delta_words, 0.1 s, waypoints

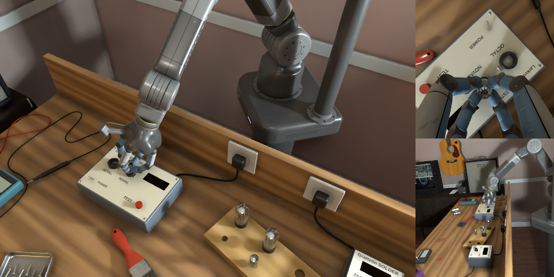R -212 696 550, -40 91 -10, 44 29 85, 16, tips 0 -17 146, 16 0 146, 0 15 147, -16 0 146. Camera 794, -1 74 68, 100 1 0

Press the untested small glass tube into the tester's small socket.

R left 5 down 4 near 2 tipaway 2 tipright 8 close 15t500509496i485500493m500485492r515501492
